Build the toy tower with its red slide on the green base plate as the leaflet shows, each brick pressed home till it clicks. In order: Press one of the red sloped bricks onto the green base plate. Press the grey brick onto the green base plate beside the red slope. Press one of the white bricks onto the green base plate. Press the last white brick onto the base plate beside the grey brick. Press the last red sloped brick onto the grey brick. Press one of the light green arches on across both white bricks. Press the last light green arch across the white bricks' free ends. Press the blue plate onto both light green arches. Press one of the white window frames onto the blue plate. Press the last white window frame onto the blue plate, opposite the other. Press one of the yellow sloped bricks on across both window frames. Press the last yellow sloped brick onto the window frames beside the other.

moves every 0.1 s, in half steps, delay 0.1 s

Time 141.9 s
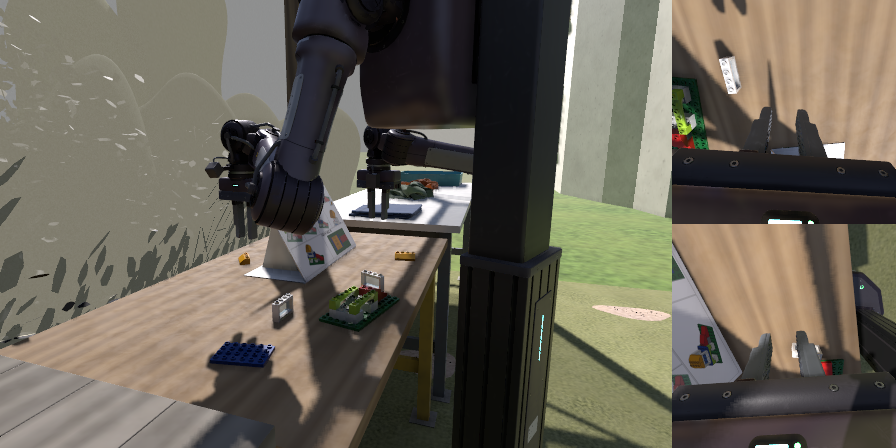C511 R530552529500600500584500446026e611517509 L452552473500600500416500554026e484520398

hold
hold
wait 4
R501496496e497500493 L500494498
R501482496e497486493 L500482498e500484502
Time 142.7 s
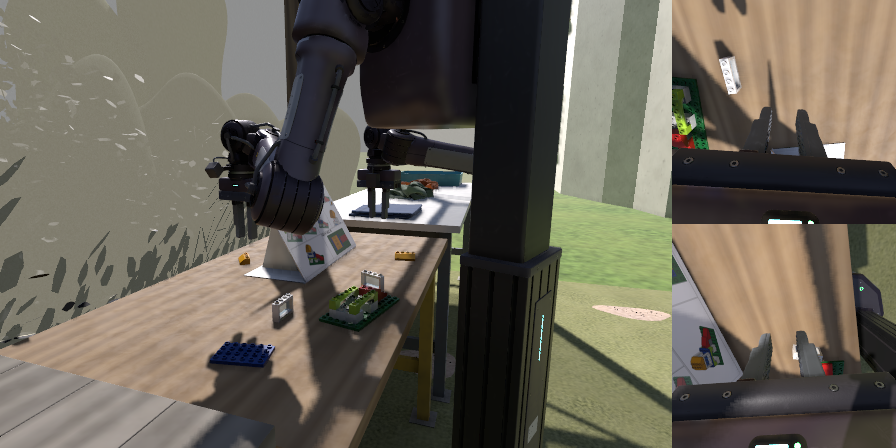C511 R530552530500600500584500446026e611517509 L452552473500600500416500554026e484520398

R502466498e498468498 L500466498e500468502
R502454500e498460502 L502454498e497458504
R502448498e497458505 L502448498e493458503
R500452498e497460505 L502452500e495460503
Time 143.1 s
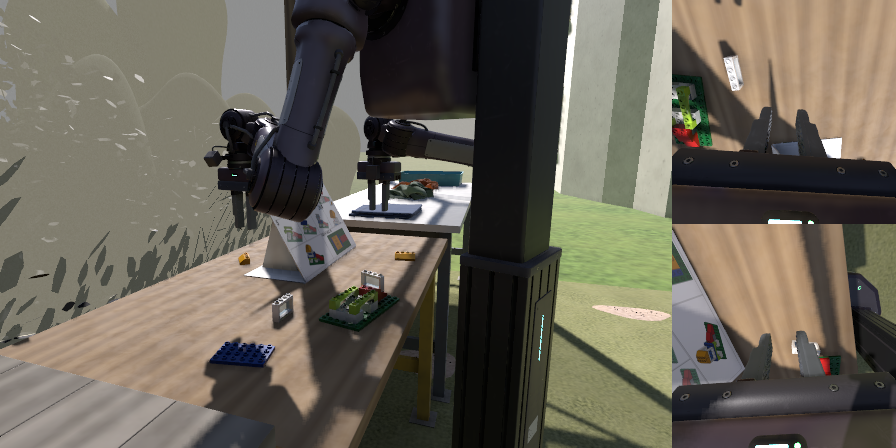C511 R530544530500600500584500446026e611508509 L452544473500600500416500554026e484512398

R500458498e496462501 L500458500e499460504
R502464498e497462495 L500464498e504462503
R502478498e498468491 L502478498e508468502
Re497484493 L502492498e506484501
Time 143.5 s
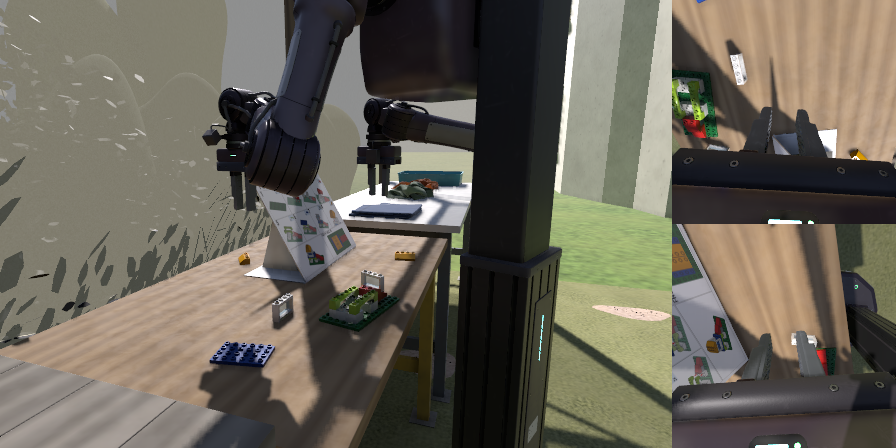C511 R530535530500600500584500446026e611502509 L452536473500600500416500554026e484505398

hold
hold
hold
hold
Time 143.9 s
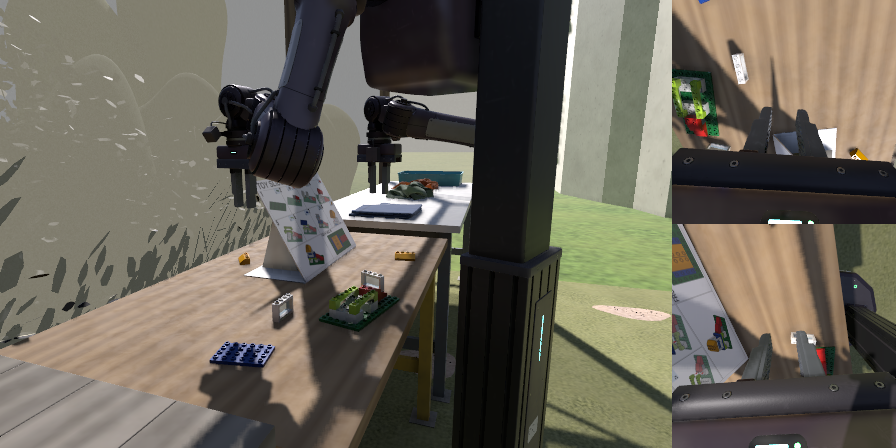C511 R530535530500600500584500446026e611500508 L452535473500600500416500554026e484503398

B500500502
B502499510
B503497522
B505496534
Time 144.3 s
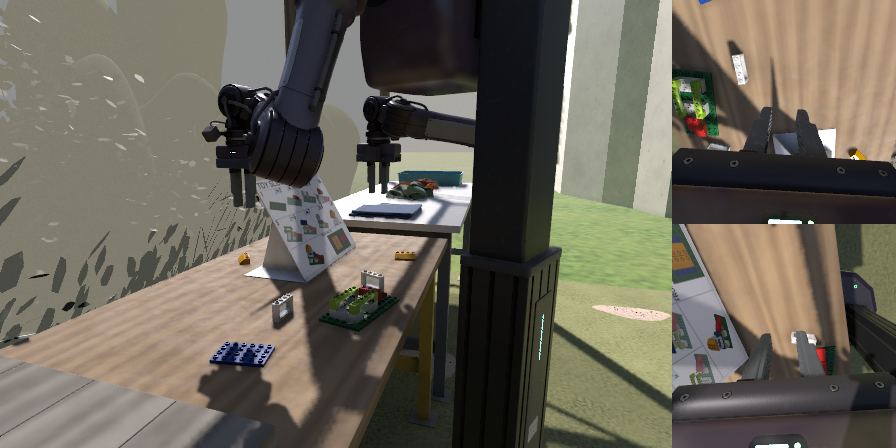C511 R529535530500600500585500447026e610500509 L452535472500600500415500553026e485503397

B507495544
B509494554
B510493562
B510493568
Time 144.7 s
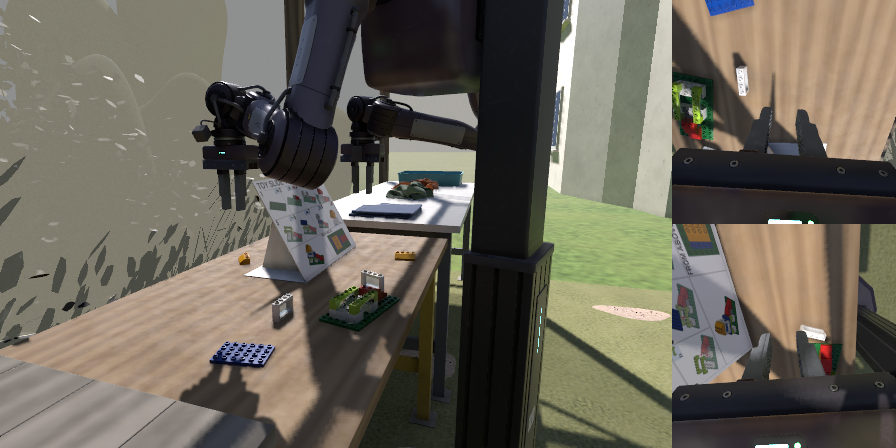C511 R517535529500600500591500459026e600500519 L447535462500600500409500542026e490503392

B511493572
B511492574
B512492575
B511492574
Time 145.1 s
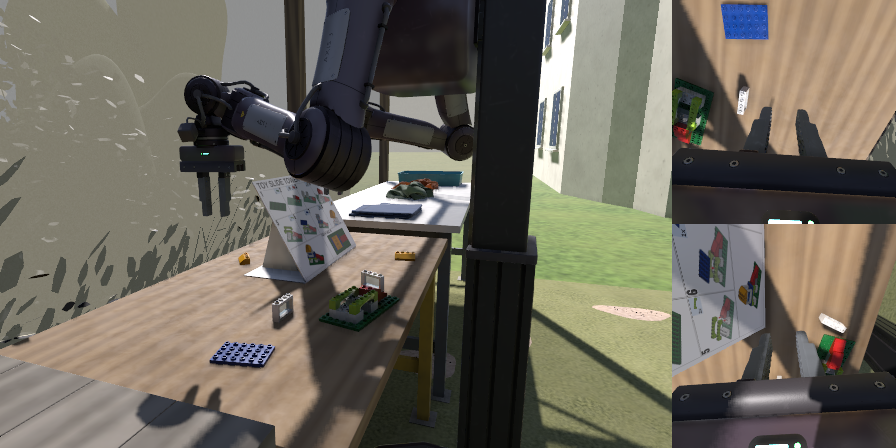C511 R497535524500600500598500480026e580500532 L444535443500600500402500521026e501503384

B511493570
B510493564
R502498498 B509494557
B507495548
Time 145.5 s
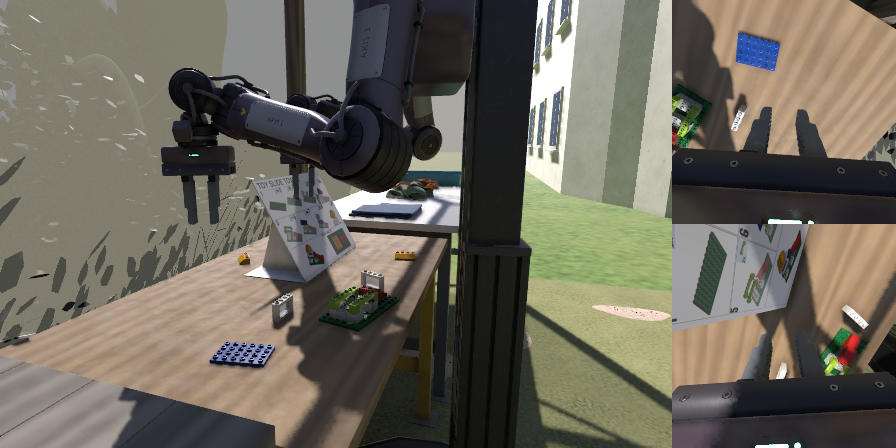C511 R477535514500600500600500503026e554500542 L445535423500600500400500497026e516503379

B506496539
B504497528
B502498516
hold
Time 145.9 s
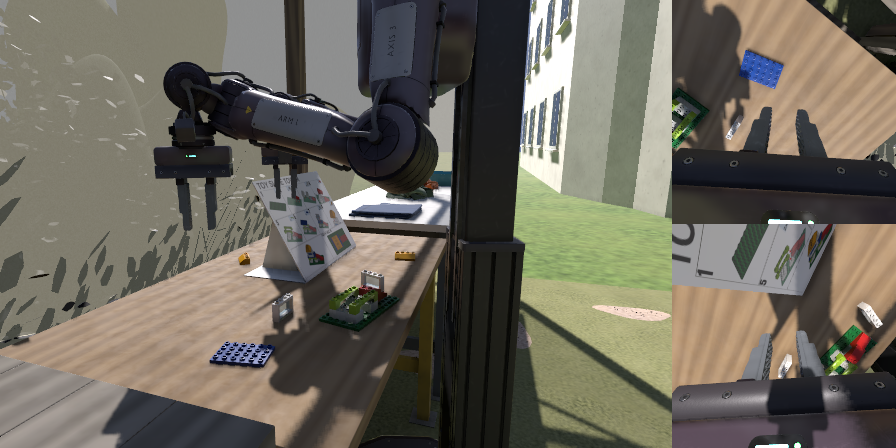C511 R470535508500600500599500514026e545500544 L447535414500600500401500487026e520503377

hold
L508510500500516500540 B500500500
L512522500500532500540
L514536503500550500540
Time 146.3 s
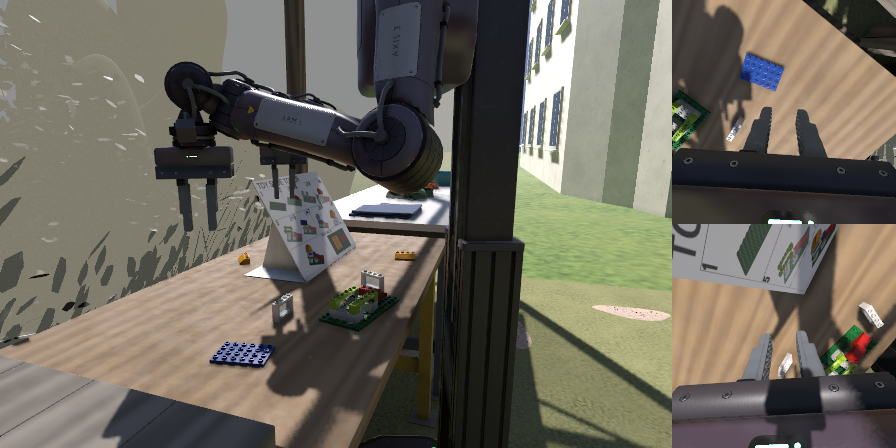C511 R469535507500600500599500515026e544500544 L448536413500600500400500491026e522503378

L513546505500564502540
L519556506500568502540
L522564504500570500540
L521566506500570500534
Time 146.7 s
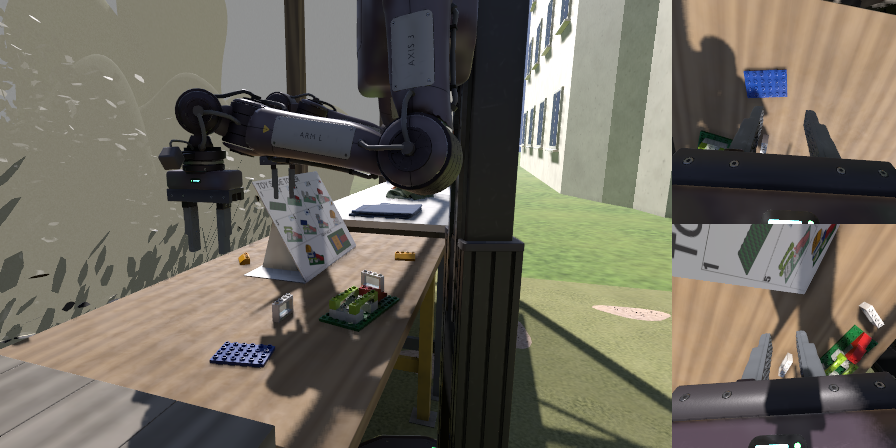C511 R469535507500600500599500515026e544500544 L451546414500600500406500534052e531505384

L521566506500570500500
L524566503500570502500
L524568501500568502500
L524568501500568500500
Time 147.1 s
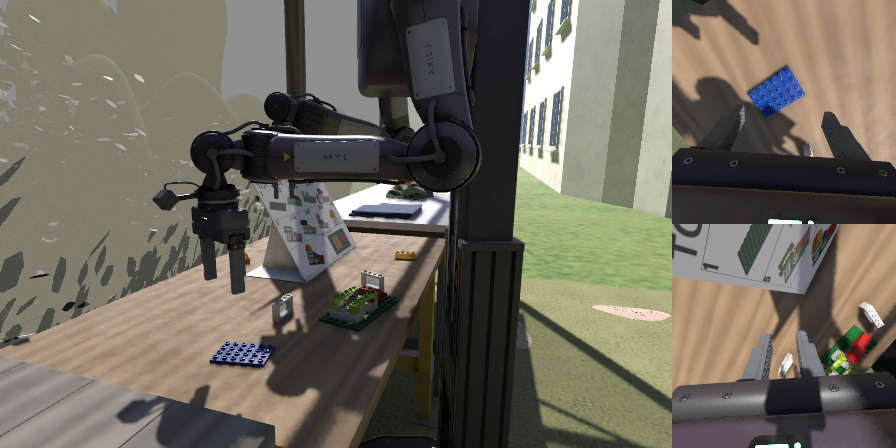C511 R469535507500600500599500515026e544500544 L455561415500600500438500578086e541505394

L524566501500568500500
L520560502500566502500
L516550501500562502500
L510538500500550500500
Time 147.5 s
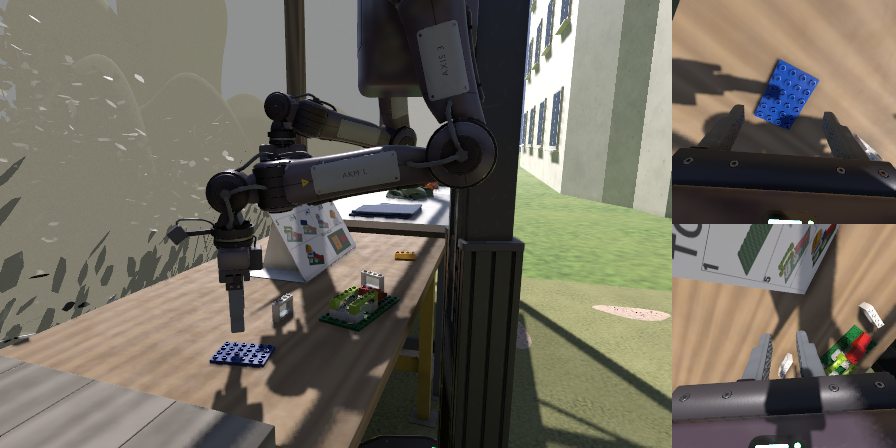C511 R469535507500600500599500515026e544500544 L460577416500600500491500600086e547504399

L508528500500536500500
L504516499500522500500
L502508498500510500500
hold
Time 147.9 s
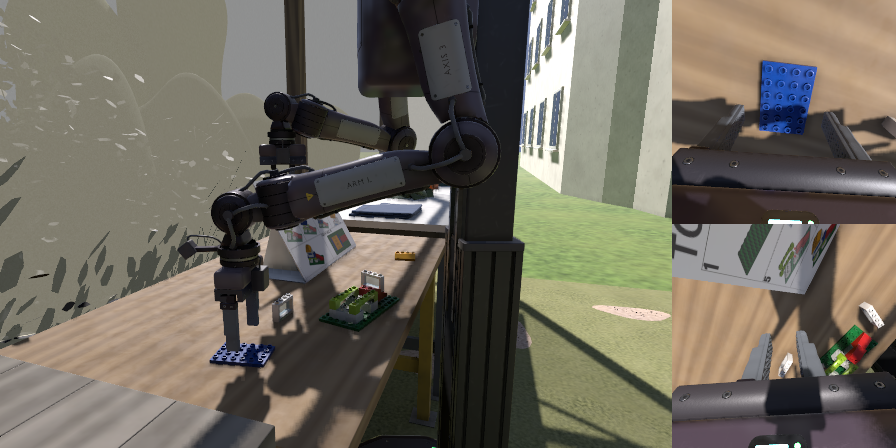C511 R469535507500600500599500515026e544500544 L462583416500600500516500599086e547504399

hold
hold
L500508500
L500520502502500500493
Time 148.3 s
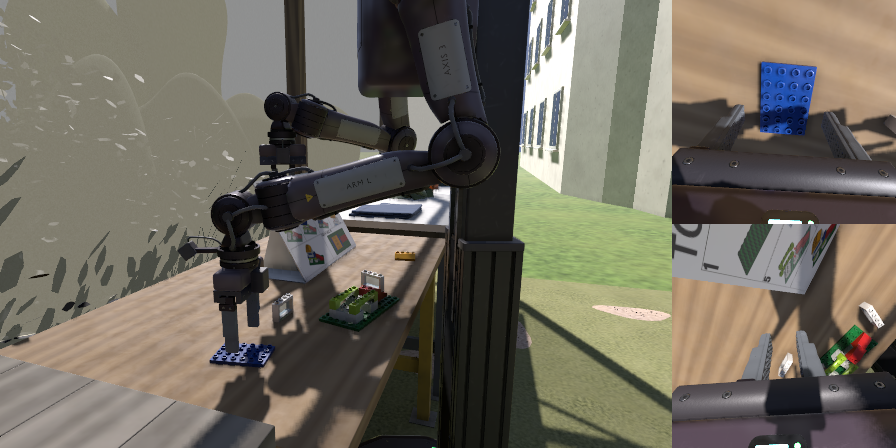C511 R469535507500600500599500515026e544500544 L461583416500600500516500599086e547504399

L498526502
L498526502
L500522500
L502518498
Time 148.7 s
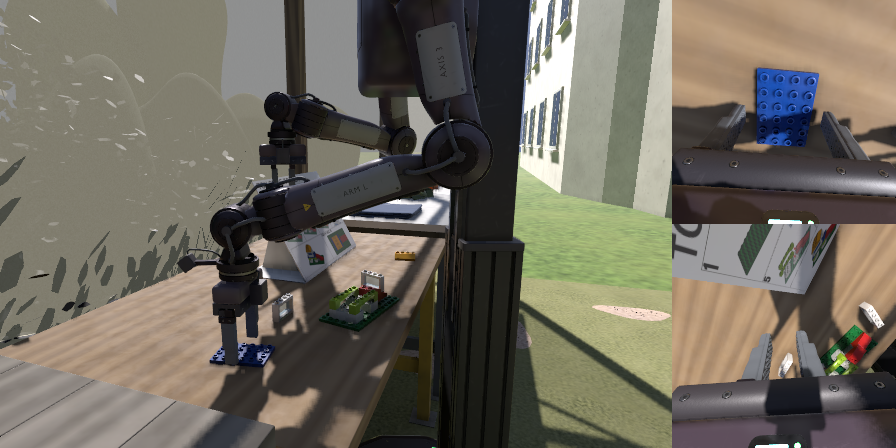C511 R469535507500600500599500515026e544500544 L461590416500600501516499599079e545505401

L502510498
L502504500
hold
hold
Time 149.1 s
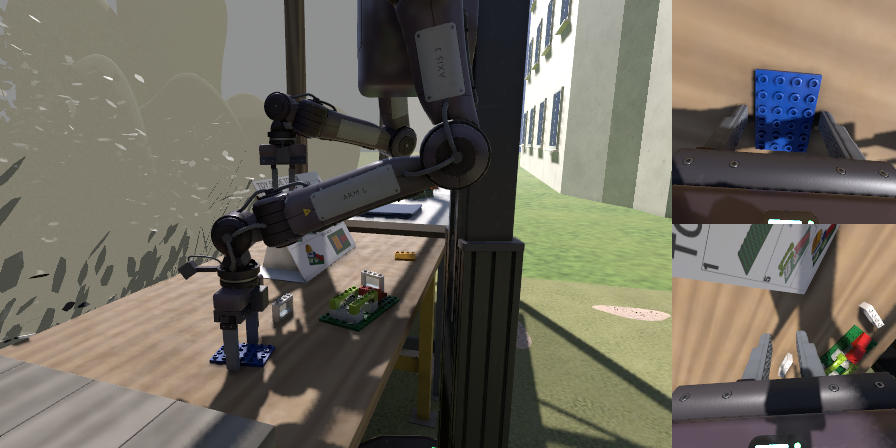C511 R469535507500600500599500515026e544500544 L461591416500600501516499599079e545505401

L500500500500500500460
L500500498500500500460
L502498498500500500460
hold
L502500500500500500460
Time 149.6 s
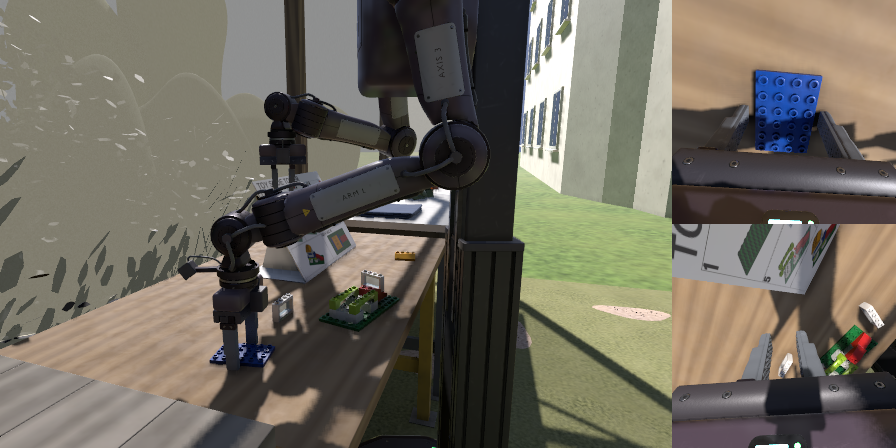C511 R469535507500600500599500515026e544500544 L461591416500600501516499599069e544505401

L502500500500500500490
L502500500500500500490
L502500500500500500490
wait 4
L500500498
hold
hold
L502486500500512502500
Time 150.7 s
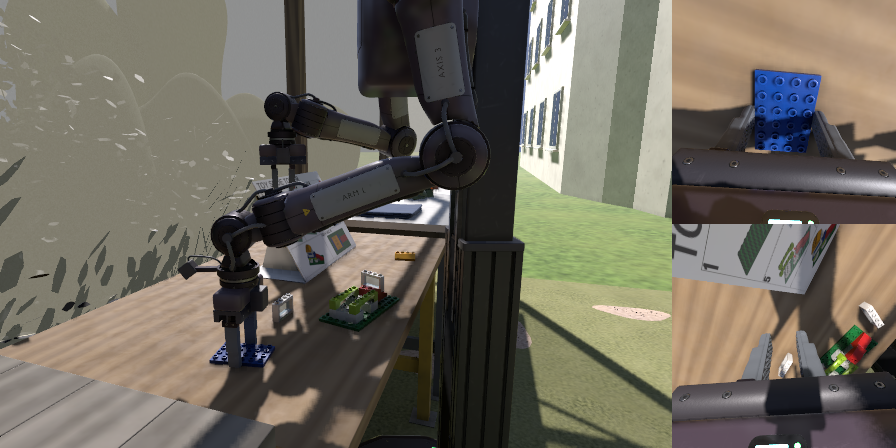C511 R469535507500600500599500515026e544500544 L461591416500600501516499599063e544505401

L504468501500528502500
L511452506500546500500
L520440514500560500500
L537440530500564500500
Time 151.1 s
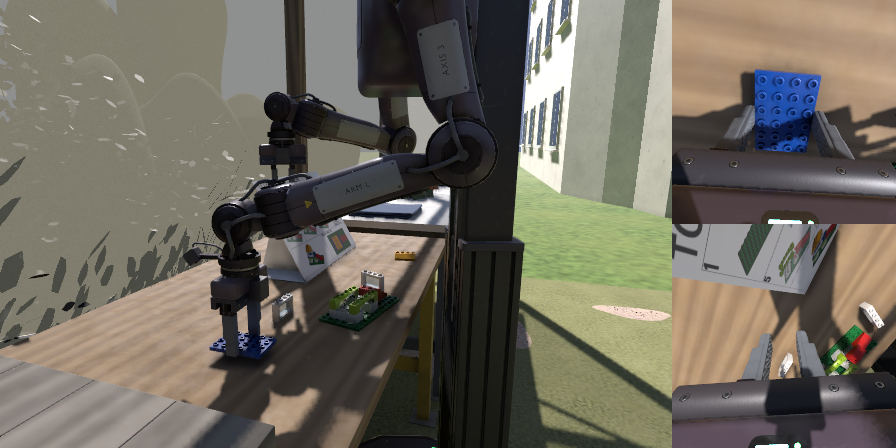C511 R469535507500600500599500515026e544500544 L462585417500600500536500593063e547504398

L556450546500564500500
L566466556500562500500
L569480561500564500500
L569490563500564500500
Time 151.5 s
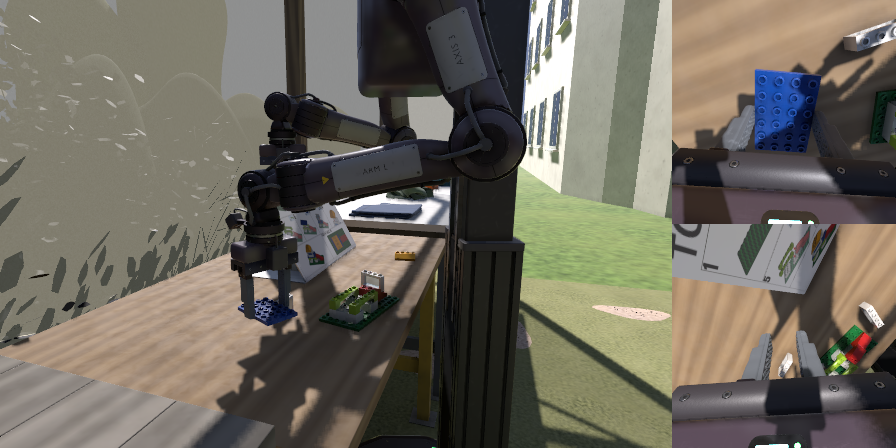C511 R469535507500600500599500515026e544500544 L474574428499600500580500560063e553501385

L571496563500564500500
L571498563502564500500
L571500563502564498500
L573500564500564498500
